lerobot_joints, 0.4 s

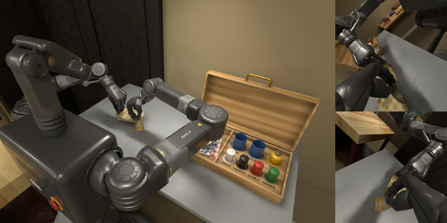R joints 92 18 -88 97 103 -57 -23, 395 89 117, 1 0 -100, -13 99 0, 0, tips 15 38 125, 24 53 125, 7 51 126, -10 43 56, -22 42 51. L joints 72 61 -61 108 112 -79 -52, 393 210 116, 0 1 -100, 11 99 1, 1, tips 16 -40 125, 23 -58 124, 6 -52 127, -10 -43 56, -22 -42 51. Torso joints 277. Base. Camera -138 -441 724, 66 43 -62, 53 -85 -1
{"right_j1.pos": 92.1, "right_j2.pos": 18.3, "right_j3.pos": -87.6, "right_j4.pos": 97.0, "right_j5.pos": 102.5, "right_j6.pos": -57.1, "right_j7.pos": -22.7, "right_grip.pos": 0, "right_thumb_x.pos": 15.2, "right_thumb_y.pos": 38.2, "right_thumb_z.pos": 124.9, "right_index_x.pos": 23.5, "right_index_y.pos": 53.3, "right_index_z.pos": 124.8, "right_middle_x.pos": 6.9, "right_middle_y.pos": 50.9, "right_middle_z.pos": 126.3, "right_ring_x.pos": -10.0, "right_ring_y.pos": 43.2, "right_ring_z.pos": 55.8, "right_little_x.pos": -21.9, "right_little_y.pos": 41.9, "right_little_z.pos": 50.9, "left_j1.pos": 71.6, "left_j2.pos": 61.0, "left_j3.pos": -61.4, "left_j4.pos": 108.3, "left_j5.pos": 111.9, "left_j6.pos": -79.3, "left_j7.pos": -51.7, "left_grip.pos": 1, "left_thumb_x.pos": 15.8, "left_thumb_y.pos": -39.7, "left_thumb_z.pos": 125.2, "left_index_x.pos": 22.8, "left_index_y.pos": -58.4, "left_index_z.pos": 124.3, "left_middle_x.pos": 6.4, "left_middle_y.pos": -52.1, "left_middle_z.pos": 126.6, "left_ring_x.pos": -10.0, "left_ring_y.pos": -43.1, "left_ring_z.pos": 55.8, "left_little_x.pos": -21.7, "left_little_y.pos": -41.6, "left_little_z.pos": 50.9, "t1.pos": 276.5, "forward.pos": 0.0, "left.pos": 0.0, "turn_left.pos": 0.0}

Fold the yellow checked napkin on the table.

{"right_j1.pos": 93.4, "right_j2.pos": 22.5, "right_j3.pos": -87.3, "right_j4.pos": 101.6, "right_j5.pos": 102.3, "right_j6.pos": -57.0, "right_j7.pos": -18.8, "right_grip.pos": 0, "right_thumb_x.pos": 16.1, "right_thumb_y.pos": 51.4, "right_thumb_z.pos": 120.3, "right_index_x.pos": 22.6, "right_index_y.pos": 49.4, "right_index_z.pos": 123.4, "right_middle_x.pos": 5.8, "right_middle_y.pos": 43.4, "right_middle_z.pos": 122.8, "right_ring_x.pos": -9.9, "right_ring_y.pos": 42.8, "right_ring_z.pos": 55.8, "right_little_x.pos": -21.3, "right_little_y.pos": 41.1, "right_little_z.pos": 51.6, "left_j1.pos": 72.9, "left_j2.pos": 59.1, "left_j3.pos": -61.2, "left_j4.pos": 110.5, "left_j5.pos": 111.1, "left_j6.pos": -78.3, "left_j7.pos": -46.5, "left_grip.pos": 0, "left_thumb_x.pos": 15.8, "left_thumb_y.pos": -52.6, "left_thumb_z.pos": 120.8, "left_index_x.pos": 22.7, "left_index_y.pos": -56.8, "left_index_z.pos": 124.3, "left_middle_x.pos": 5.7, "left_middle_y.pos": -44.2, "left_middle_z.pos": 122.8, "left_ring_x.pos": -10.4, "left_ring_y.pos": -42.7, "left_ring_z.pos": 55.8, "left_little_x.pos": -21.0, "left_little_y.pos": -40.8, "left_little_z.pos": 51.6, "t1.pos": 277.0, "forward.pos": 0.0, "left.pos": 0.0, "turn_left.pos": 0.0}
